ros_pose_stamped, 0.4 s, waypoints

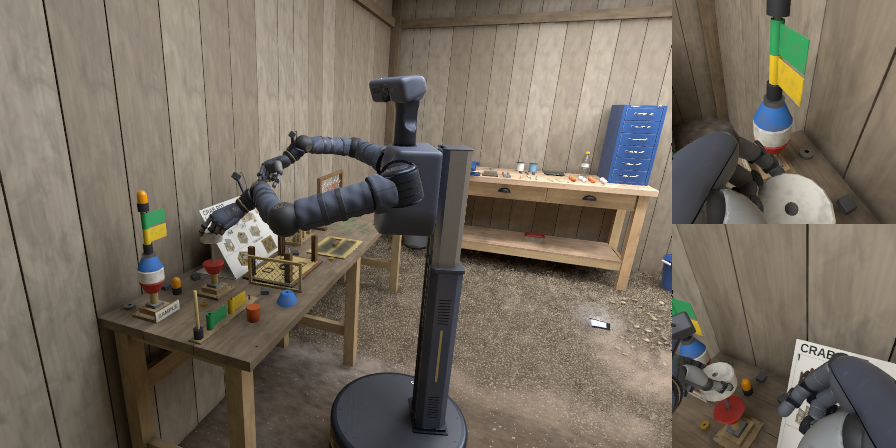R 539 -154 1134, 6 64 -77, 100 -9 0, 22, tips 15 21 125, 15 73 126, 6 44 74, -10 40 66, -22 39 60. L 693 32 999, 57 -30 -77, -47 -88 -1, 48, tips 15 -4 124, 15 -88 125, 6 -45 63, -10 -43 55, -22 -42 51. Base. Camera 168 1302 1428, 7 -95 -29, -100 -8 2
right_pose: {position: {x: 0.5388, y: -0.1539, z: 1.1337}, orientation: {x: -0.695, y: -0.633, z: -0.252, w: 0.230}}
right_gripper: {position: 0.0225}
right_thumb: {thumb_x: 0.0153, thumb_y: 0.0208, thumb_z: 0.1245}
right_index: {index_x: 0.0155, index_y: 0.0729, index_z: 0.1259}
right_middle: {middle_x: 0.0064, middle_y: 0.0436, middle_z: 0.0740}
right_ring: {ring_x: -0.0098, ring_y: 0.0399, ring_z: 0.0662}
right_little: {little_x: -0.0216, little_y: 0.0388, little_z: 0.0599}
left_pose: {position: {x: 0.6934, y: 0.0322, z: 0.9993}, orientation: {x: 0.912, y: -0.228, z: 0.331, w: 0.080}}
left_gripper: {position: 0.0477}
left_thumb: {thumb_x: 0.0147, thumb_y: -0.0036, thumb_z: 0.1243}
left_index: {index_x: 0.0148, index_y: -0.0878, index_z: 0.1255}
left_middle: {middle_x: 0.0063, middle_y: -0.0448, middle_z: 0.0630}
left_ring: {ring_x: -0.0103, ring_y: -0.0428, ring_z: 0.0554}
left_little: {little_x: -0.0222, little_y: -0.0417, little_z: 0.0505}
base: {forward: 0.0000, left: 0.0000, turn_left: 0.000}

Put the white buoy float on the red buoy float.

right_pose: {position: {x: 0.5387, y: -0.1538, z: 1.1337}, orientation: {x: -0.695, y: -0.633, z: -0.252, w: 0.230}}
right_gripper: {position: 0.0220}
right_thumb: {thumb_x: 0.0151, thumb_y: 0.0209, thumb_z: 0.1245}
right_index: {index_x: 0.0154, index_y: 0.0729, index_z: 0.1259}
right_middle: {middle_x: 0.0063, middle_y: 0.0436, middle_z: 0.0742}
right_ring: {ring_x: -0.0098, ring_y: 0.0399, ring_z: 0.0661}
right_little: {little_x: -0.0214, little_y: 0.0388, little_z: 0.0599}
left_pose: {position: {x: 0.6934, y: 0.0321, z: 0.9714}, orientation: {x: 0.912, y: -0.228, z: 0.331, w: 0.080}}
left_gripper: {position: 0.0326}
left_thumb: {thumb_x: 0.0155, thumb_y: -0.0216, thumb_z: 0.1236}
left_index: {index_x: 0.0162, index_y: -0.0683, index_z: 0.1243}
left_middle: {middle_x: 0.0063, middle_y: -0.0448, middle_z: 0.0629}
left_ring: {ring_x: -0.0107, ring_y: -0.0423, ring_z: 0.0558}
left_little: {little_x: -0.0218, little_y: -0.0417, little_z: 0.0505}
